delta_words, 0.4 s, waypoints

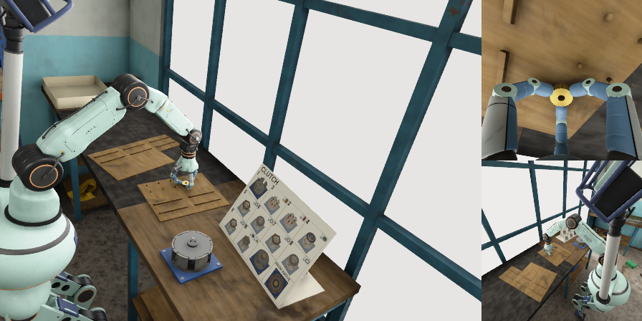R -114 914 1386, 0 100 0, -47 0 88, 28, tips 0 -23 131, 19 11 131, -20 11 131. Base. Camera 922, 7 48 88, 99 -15 0

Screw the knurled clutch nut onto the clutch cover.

R right 0 close 15t500508496i489494493m510495494 B500500500
